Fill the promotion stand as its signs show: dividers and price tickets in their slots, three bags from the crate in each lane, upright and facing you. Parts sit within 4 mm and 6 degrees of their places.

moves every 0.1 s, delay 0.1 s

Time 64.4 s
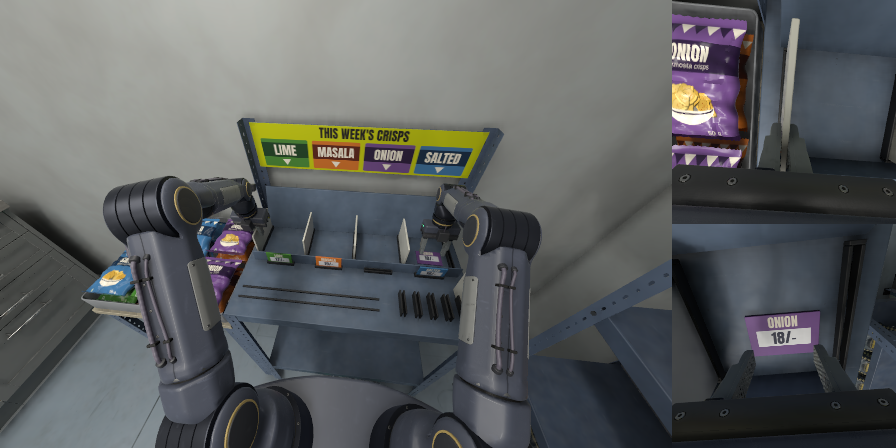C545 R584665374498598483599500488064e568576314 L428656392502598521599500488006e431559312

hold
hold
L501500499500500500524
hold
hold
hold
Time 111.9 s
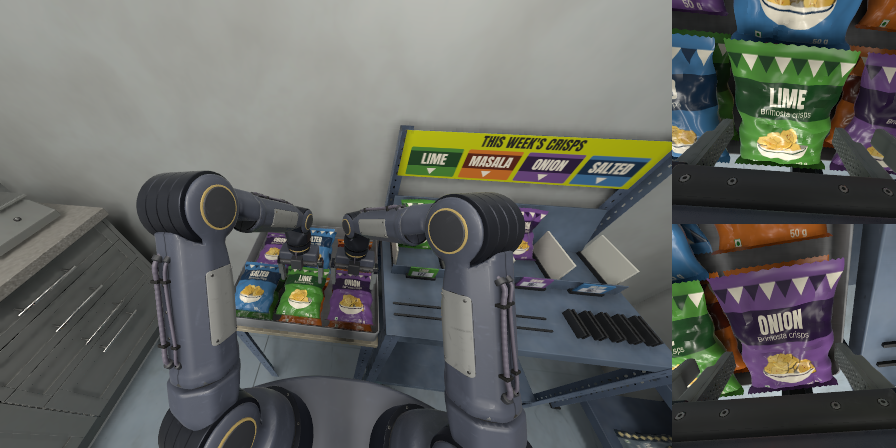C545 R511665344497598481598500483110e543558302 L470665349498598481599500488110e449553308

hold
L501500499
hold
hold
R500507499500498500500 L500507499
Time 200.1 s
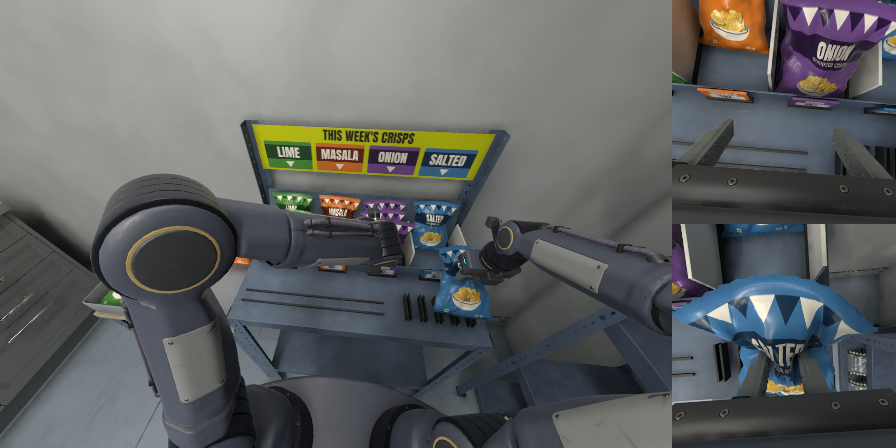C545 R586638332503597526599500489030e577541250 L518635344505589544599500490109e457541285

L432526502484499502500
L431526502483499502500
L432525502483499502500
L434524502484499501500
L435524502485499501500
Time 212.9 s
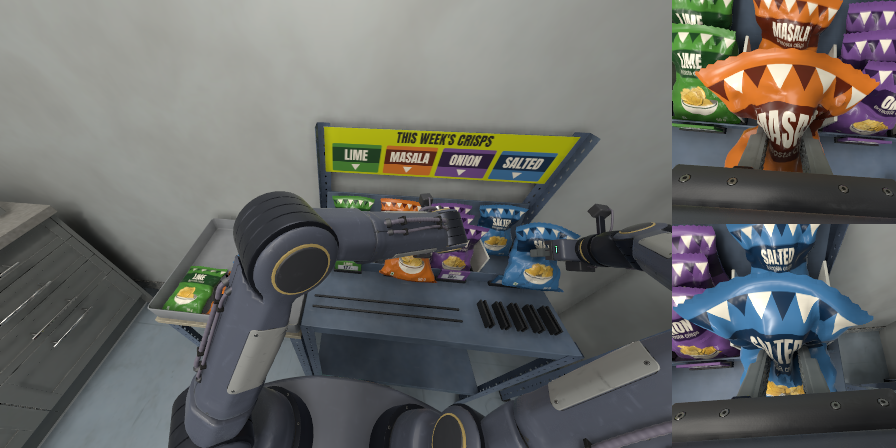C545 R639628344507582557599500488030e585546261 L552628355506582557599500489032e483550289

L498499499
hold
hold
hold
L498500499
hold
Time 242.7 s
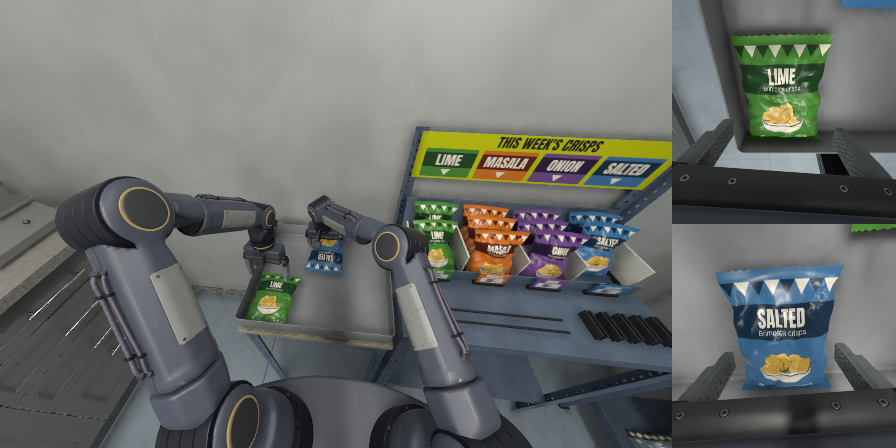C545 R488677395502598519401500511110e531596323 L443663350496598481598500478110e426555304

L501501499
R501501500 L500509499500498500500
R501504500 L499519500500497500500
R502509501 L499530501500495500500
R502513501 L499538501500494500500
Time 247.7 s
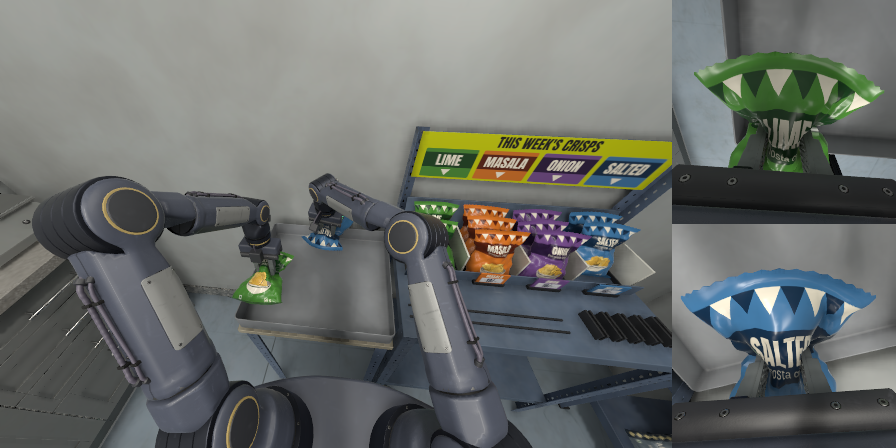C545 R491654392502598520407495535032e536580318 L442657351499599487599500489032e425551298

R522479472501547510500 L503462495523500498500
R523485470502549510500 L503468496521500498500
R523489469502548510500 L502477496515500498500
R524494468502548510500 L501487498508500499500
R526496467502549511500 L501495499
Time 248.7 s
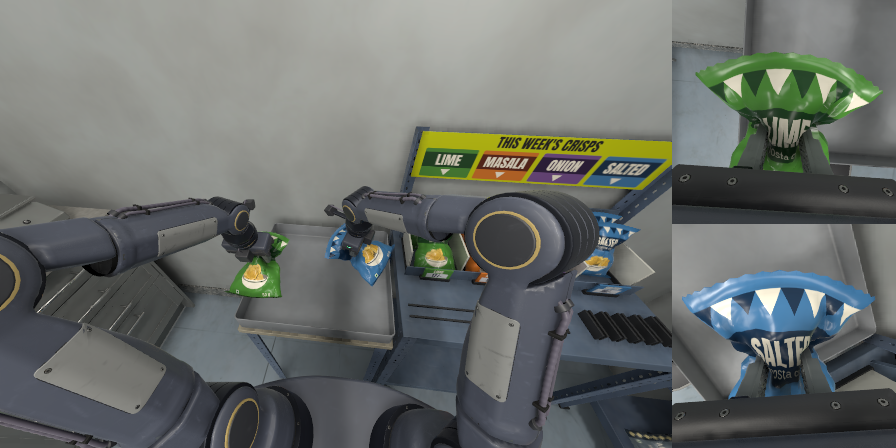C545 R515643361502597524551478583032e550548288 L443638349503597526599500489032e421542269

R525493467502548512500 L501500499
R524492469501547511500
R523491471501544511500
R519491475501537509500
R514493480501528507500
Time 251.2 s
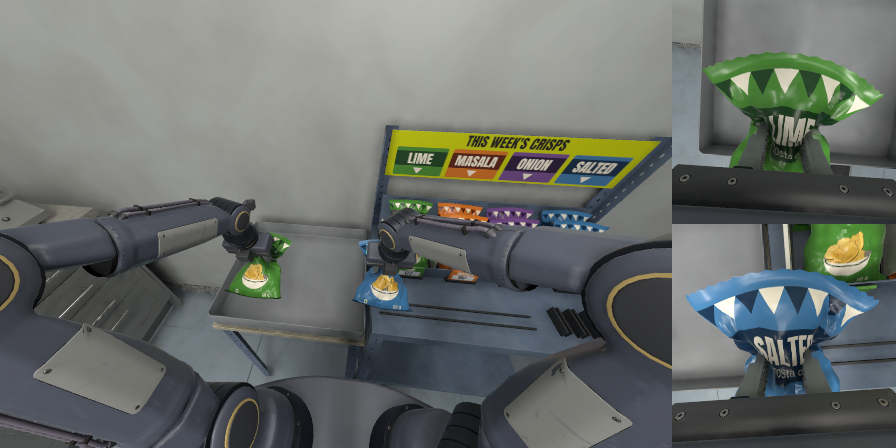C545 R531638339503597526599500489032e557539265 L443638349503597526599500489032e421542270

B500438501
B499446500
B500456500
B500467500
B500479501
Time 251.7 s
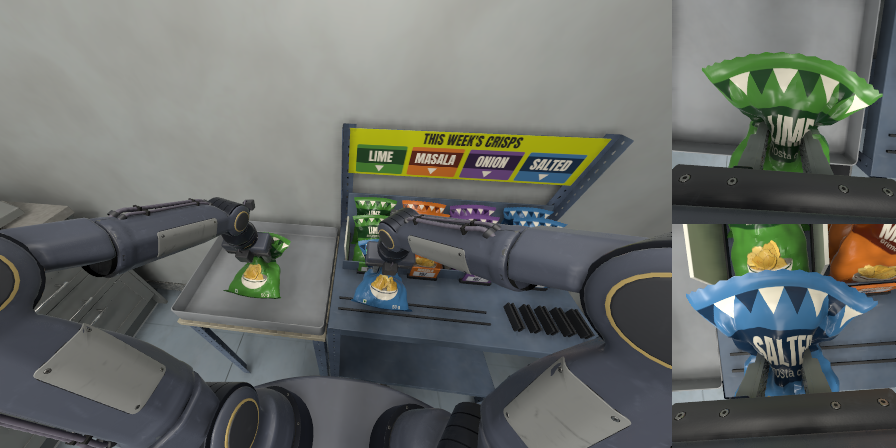C545 R530638340502597526599501489032e556539265 L443638350503597526599500489032e420542270

hold
hold
hold
hold
hold
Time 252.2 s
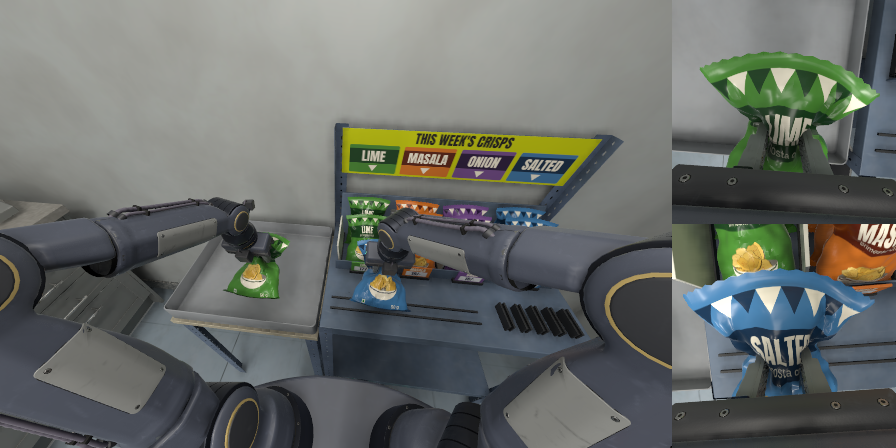C545 R531638339503597526599500489032e557539265 L443638349503597526599500489032e422542270

hold
hold
hold
hold
hold
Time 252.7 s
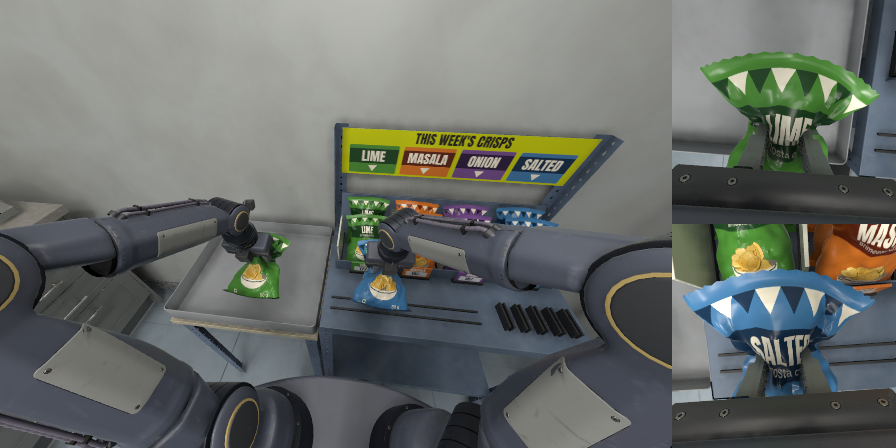C545 R531638339503597526599500489032e557539265 L443638349503597526599500489032e421542270

hold
hold
hold
R514494499501500500500
R529488500503500500500
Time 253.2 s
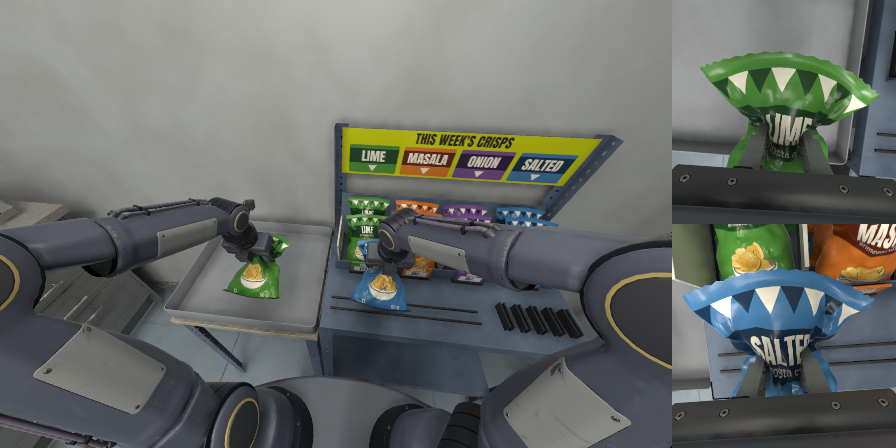C545 R531638339503597526599500489032e557539265 L443638349503597526599500489032e421542270

R546481500504500500500
R555477501505500499500
R561477501505500499500
R563480502505500499500
R567486502505501499500
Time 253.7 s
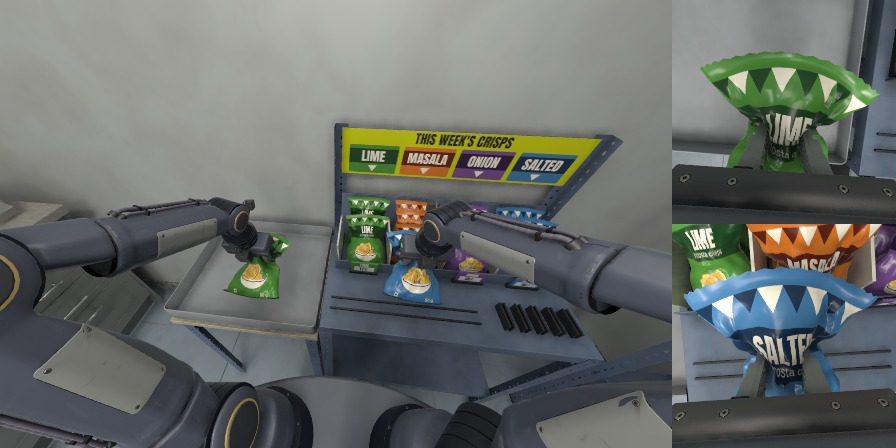C545 R553629340503595532599501489032e570539253 L443638350503597526599500489032e421542270

R568492501506501499500
R568497501506500499500
R568498502506500499500
R567499502505500499500
R567499502505500499500
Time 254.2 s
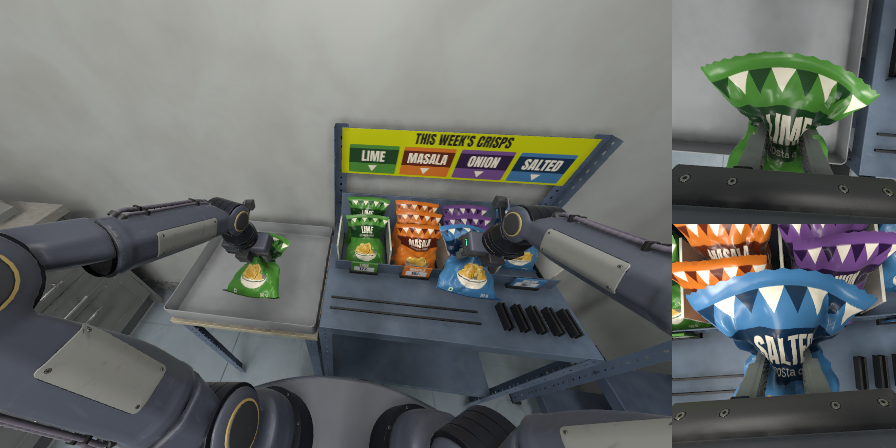C545 R585625341504591541599501489032e577540246 L443638350503597526599500489032e421542270

R568499501506500499500
R568499501506500498500
R569501501506500498500
R566504502506500499500
R565505503507500499500
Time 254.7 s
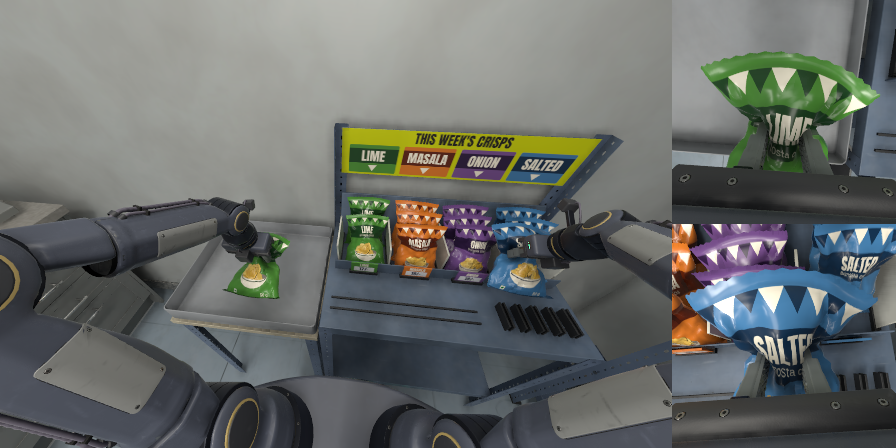C545 R624625342506586550599500488032e578542256 L443638350503596526599500489032e421542270

R560505505508500499500
R547503510513500498500
R533501516518500497500
R518498523524500497500e518511502
R507495528528500497500
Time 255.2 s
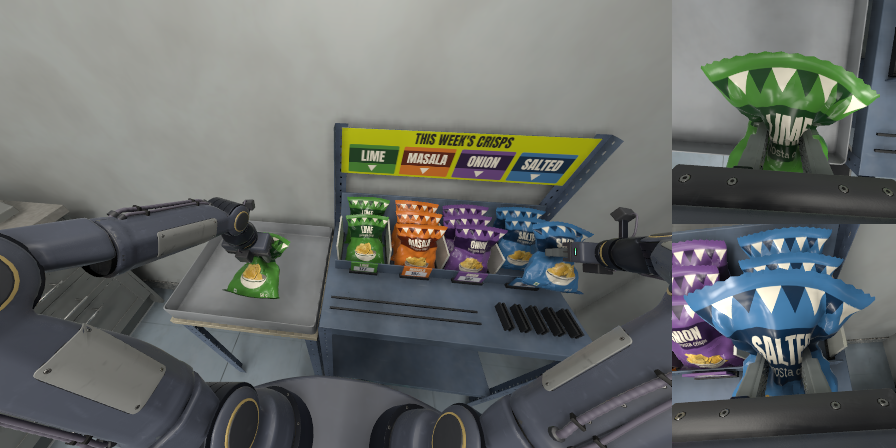C545 R652628346507575566599500488032e589550268 L443638349503597526599500489032e421542270

R501495529529500497500
R501496527528501497500
R500504523523501497500
R500514516517500498500
R500525508510500499500
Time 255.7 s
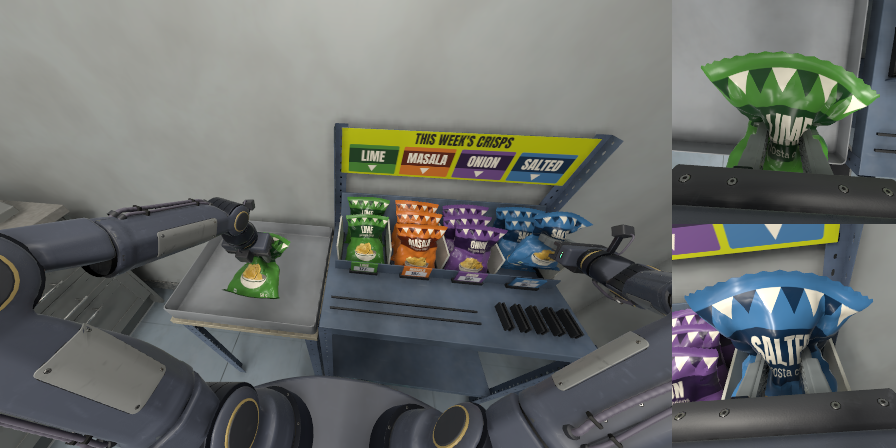C545 R655628360511537592599500488032e600557269 L443638350503597526599500489032e421542270

R500534503505500499500
R499534503
R498531505
R499523507
R499516506
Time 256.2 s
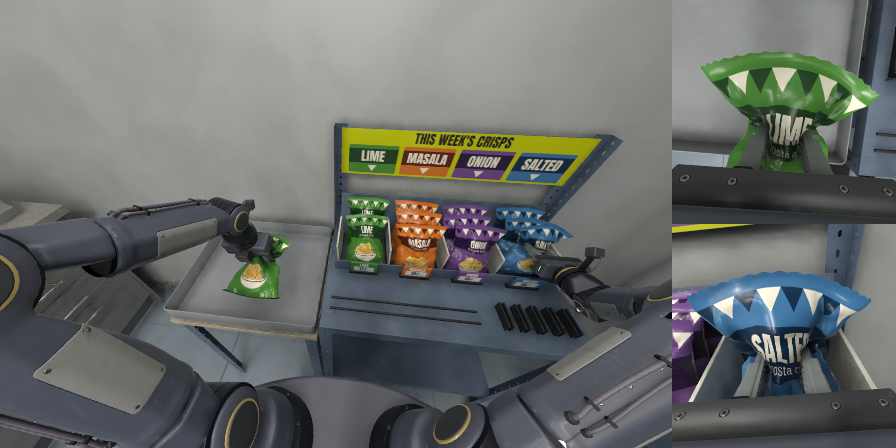C545 R656644364511528595599500488032e609569275 L443638349503597526599500489032e421542270

R499512503
R499509500
R499504494501500500500
R498501489502500500540
R498499487503500500540
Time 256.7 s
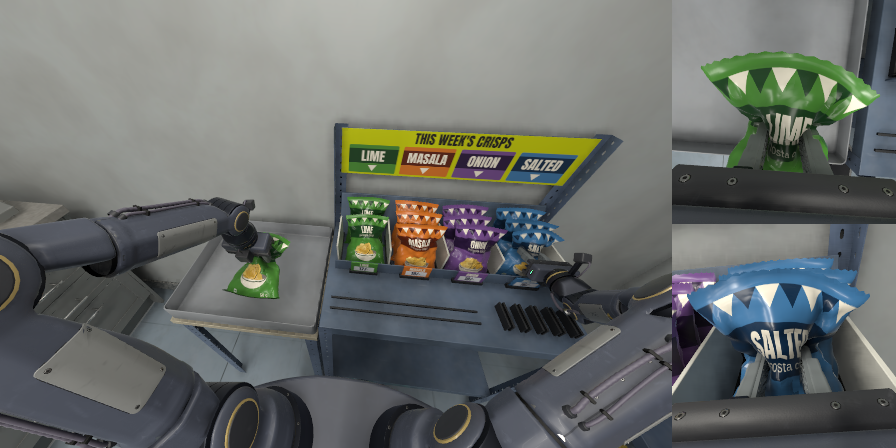C545 R656650365512527596599500488032e611573277 L443638350503597526599500489032e421542270

R498499488503500500540
R498499491501500500540
R499500493500500500540
R499499496500500500540
R499499497500500500540
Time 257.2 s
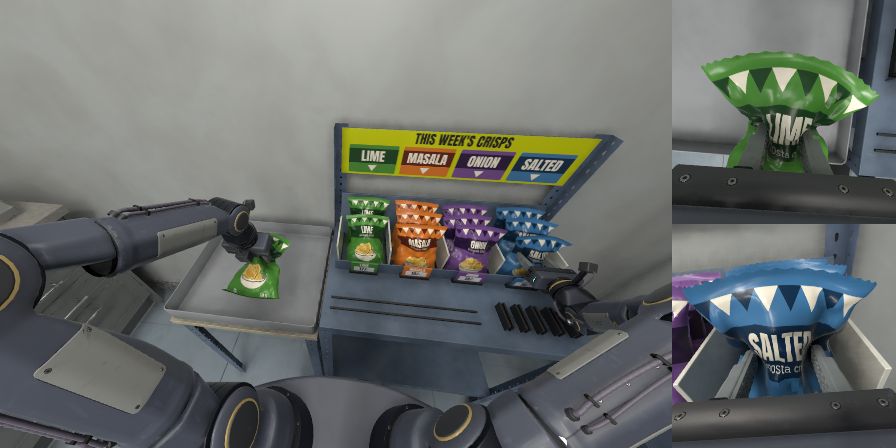C545 R655650360512524596599500488066e612572275 L443638350503597526599500489032e421542270

R499498499500500500538
hold
hold
hold
hold
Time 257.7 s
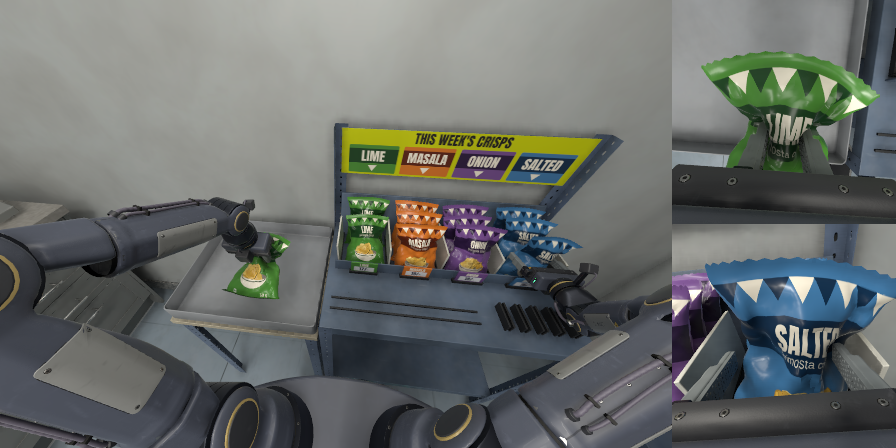C545 R655650359512524596599500488110e612572275 L443638349503597526599500489032e421542270

hold
hold
R498499499
hold
hold
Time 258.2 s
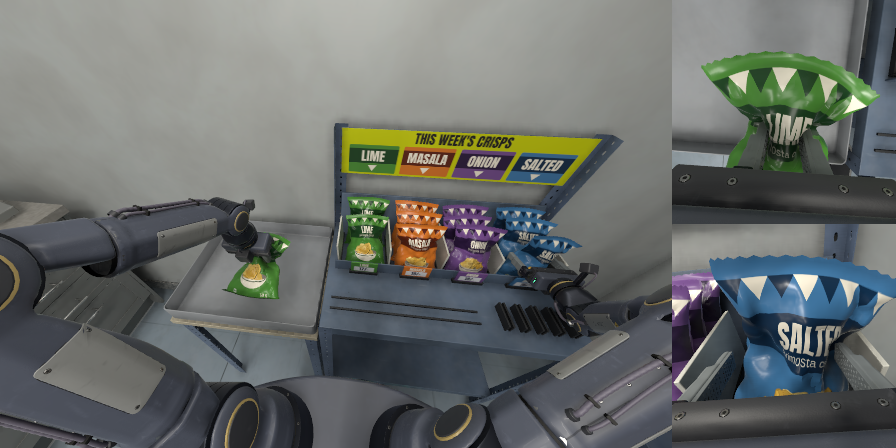C545 R655650359512524596599500488110e611572275 L443638349503597526599500489032e421542270

hold
R498498494
R497497487
R497495475499500500500
R496493467497500500500
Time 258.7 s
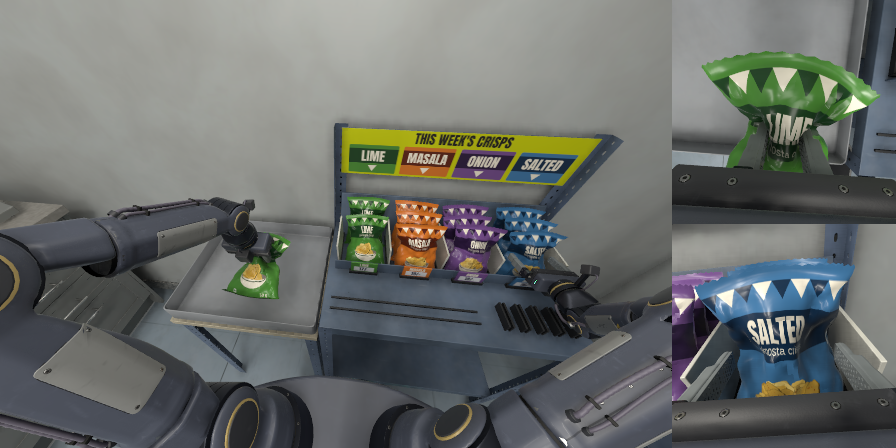C545 R654649357512524596599500488110e611571273 L443638349503597526599500489032e421542270

R495490460492500501500
R494486460487499502500
R495480466480499502500
R496476475475499503500
R497472482472499503500e462469489
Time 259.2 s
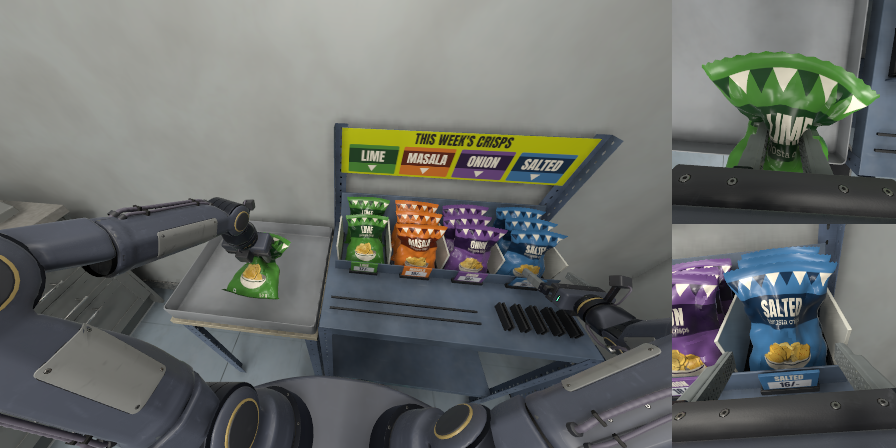C545 R652644339510542590599500488110e602558264 L443638350503597526599500489032e421542270

R498470485471500503500e463475498
R491472489475501502500e468481498
R480476493478501502500
R462484499485500501500
R447491506492500500500
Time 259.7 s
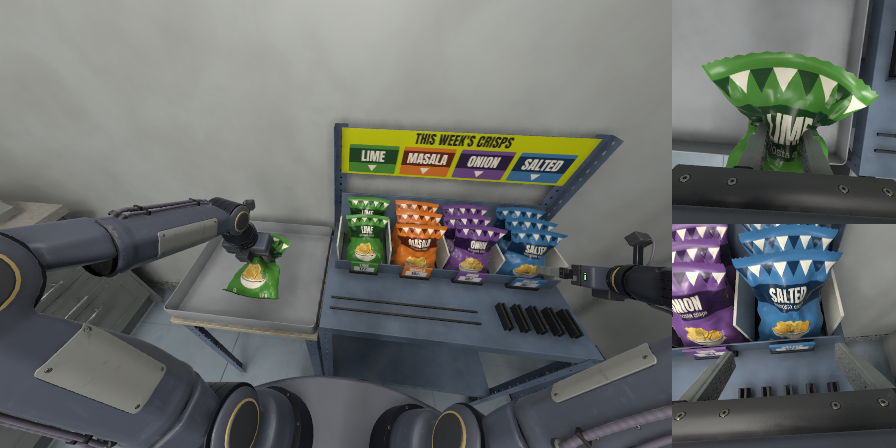C545 R647630332507578563599500488110e585545260 L443638350503597526599500489032e421542270

R436496510
R432498513
R430499513
R430500513
R432500513
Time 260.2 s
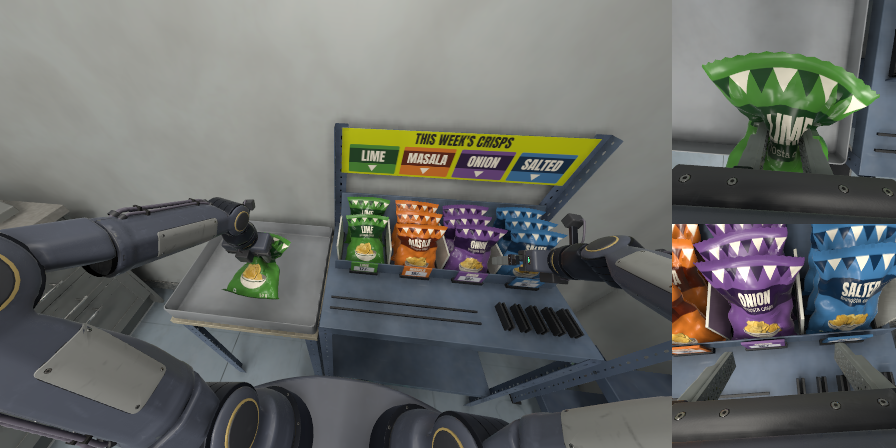C545 R616628338507582557599499488110e578541246 L443638350503597526599500489032e421542270

R433499513
R430499513
R431499513
R432500513
R433500512
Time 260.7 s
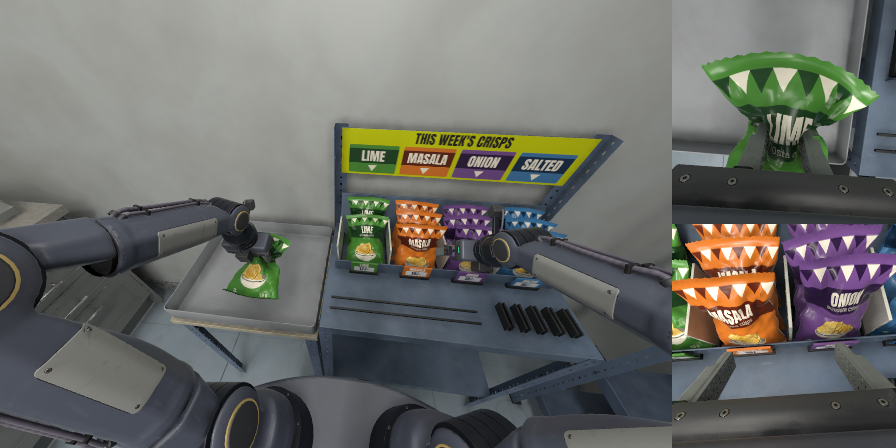C545 R580628346507582557599499488110e577541245 L443638350503597526599500489032e421542270

R433499512
R433499513
R433499513e468496530
R433500513
R439502515
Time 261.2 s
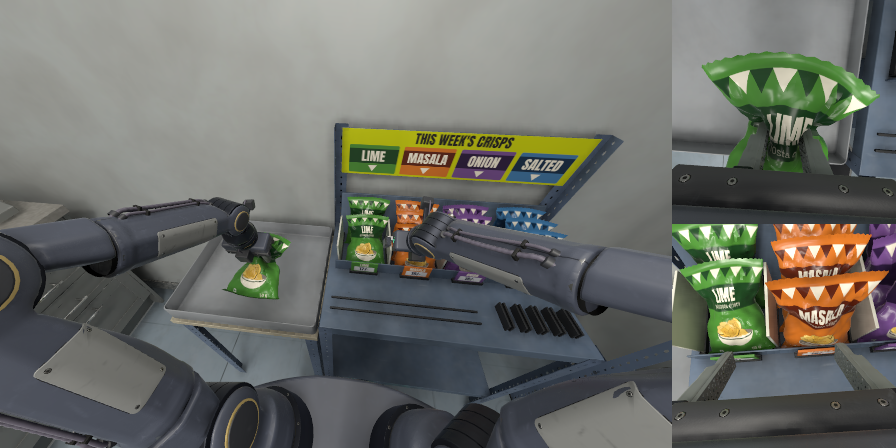C545 R545628354507582557599499488110e567539259 L443638350503597526599500489032e421542270

R451507518499500501500
R468515524498500501500
R484521529497500501500
R497526532497499501500
R503526531497499501500
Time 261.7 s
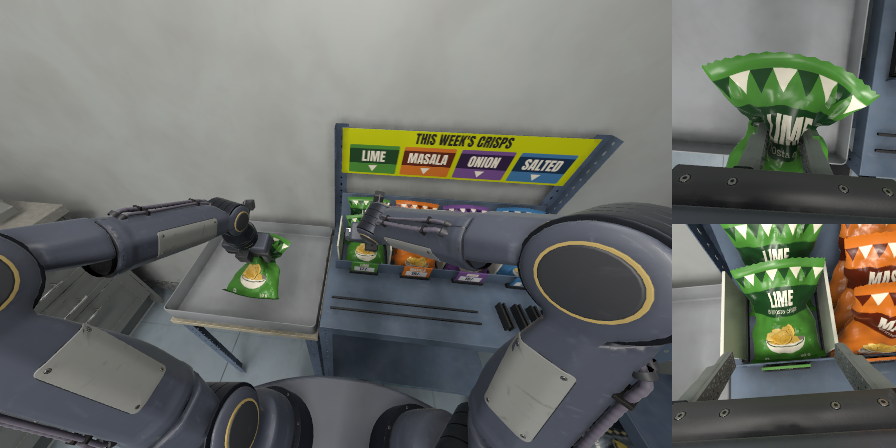C545 R523634365507583555599500487110e551542276 L443638350503596526599500489032e421542270

R505523527
R504517521499500500500
R502509511499500500500
hold
hold
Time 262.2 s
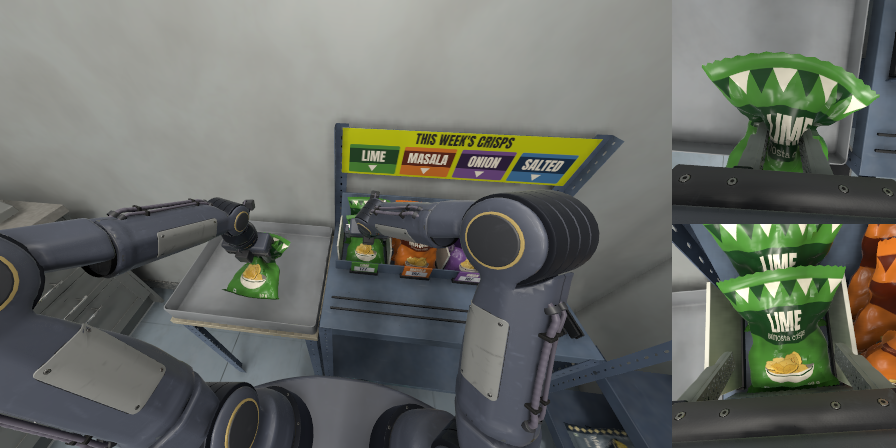C545 R524644378507586551599500488110e547549290 L443638349503597526599500489032e421541269

hold
hold
hold
R501500499
R502500499
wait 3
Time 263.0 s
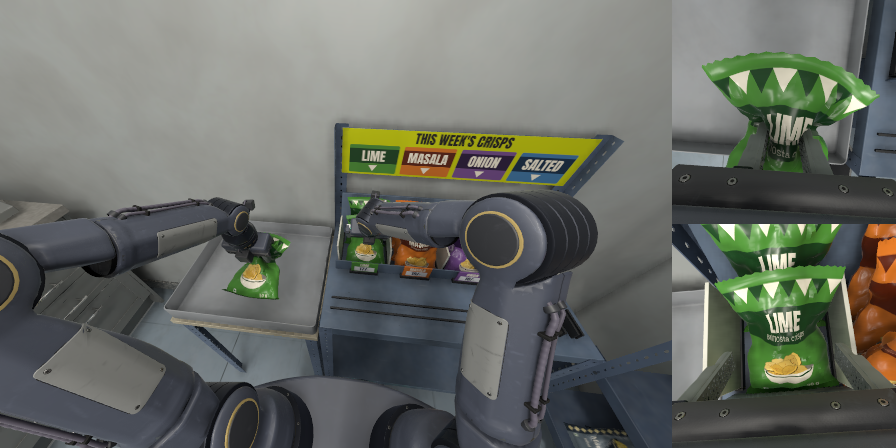C545 R524645378506586551599500488110e548549290 L443638349503597526599500489032e421541270

R501504503502501499500
R502510508503501499500
R502515511503501499500
R503516513503501499500
R502515514
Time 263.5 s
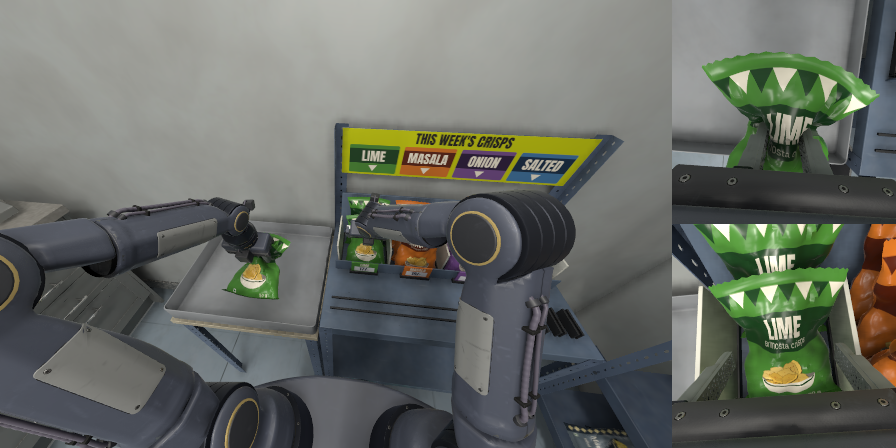C545 R525649381508584554599499487110e544551293 L443638349503597526599500489032e421541270

R502514513
R503514513
R503514512
R502511510
R501508507500500500490
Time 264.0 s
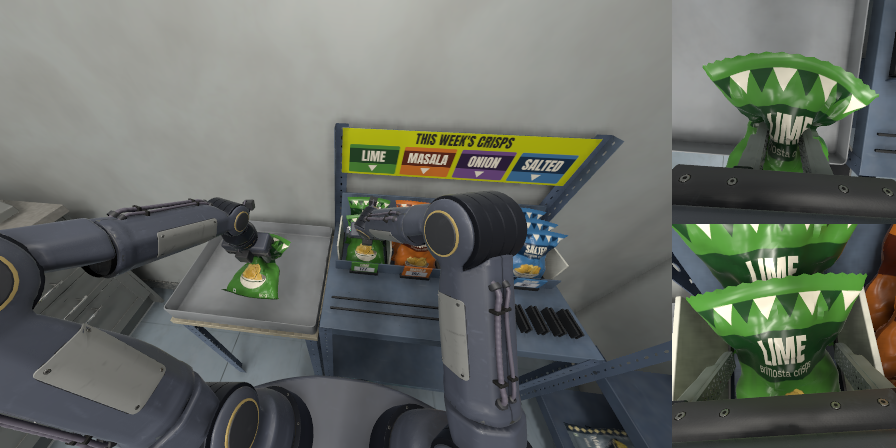C545 R526657388509583555599498486110e541557300 L443638349503597526599500489032e421541269

R501503504500500500490
R501501500500500500490
hold
R501499499500500500490
R501499499500500500490
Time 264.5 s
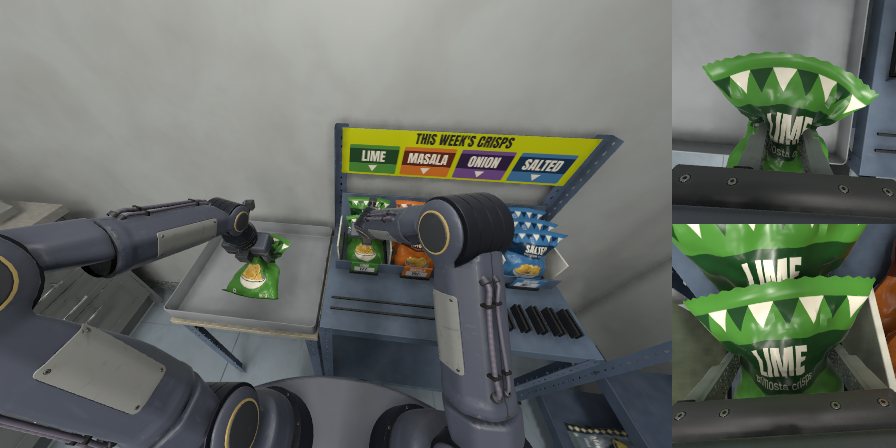C545 R526659391509583555599498486100e540559302 L443638349503597526599500489032e421541269

R501499499500500500490
R500499499500500500490
R500500499500500500490
hold
hold
R501499499501500500490
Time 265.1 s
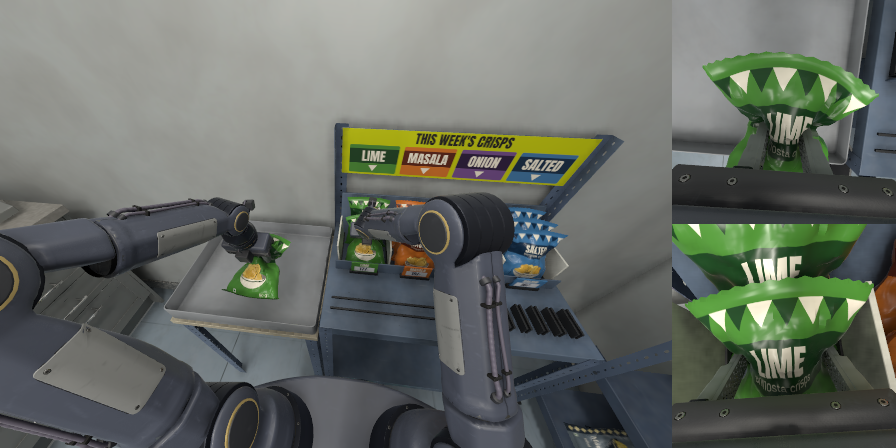C545 R526659391509583554599498486081e540559302 L443638349503597526599500489032e421541269

R501499499501500500490
R500499499500500500490
R501499499500500500490
R501499499500500500490
hold
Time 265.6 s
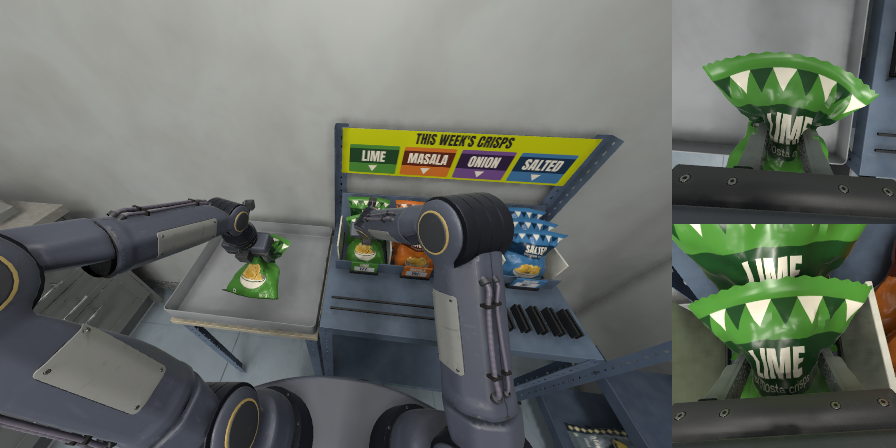C545 R526659391509583555599498486072e540559302 L443638349503597526599500489032e421541269

hold
R501500500500500500490
R501500500500500500490
R501500499500500500490
R500499499500500500490
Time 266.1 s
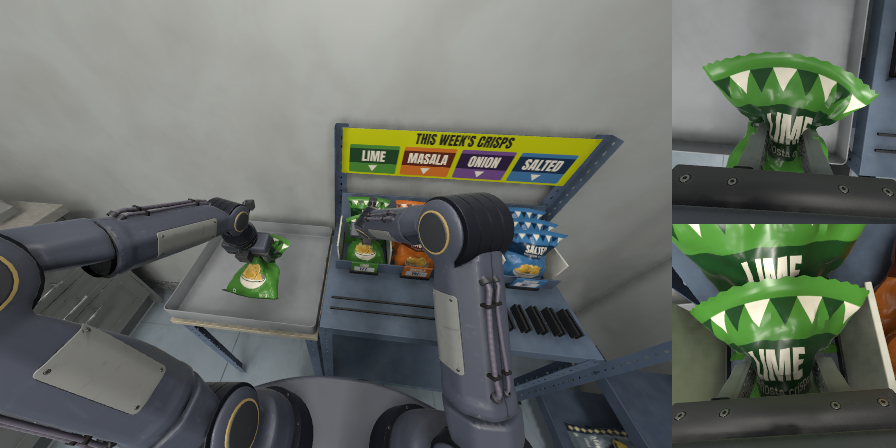C545 R526659391509583554599498487056e540559302 L443638349503597526599500489032e421541269

R500499499500500500490
hold
hold
R501499499500500500490
R501499499500500500490
R501499499501500500490
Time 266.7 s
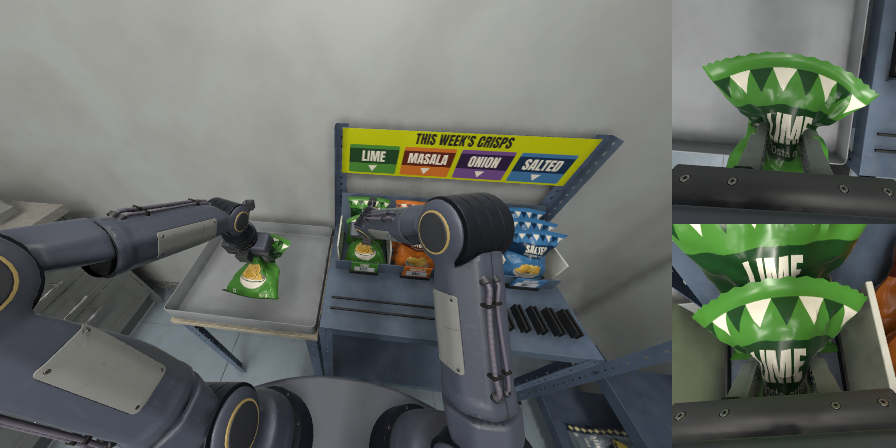C545 R526659391509583554599498487042e540559302 L443638349503597526599500489032e421541269

R501499499501500500490
R500499499500500500490
hold
R501500500500500500492
hold
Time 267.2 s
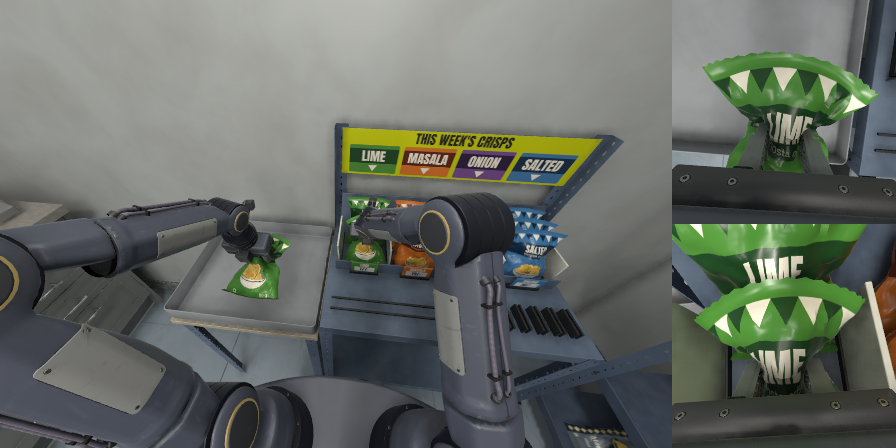C545 R526659391509583554599498487036e540559302 L443638349503597526599500489032e421541269

hold
R501499499
R501495499
R500490499
R500482499
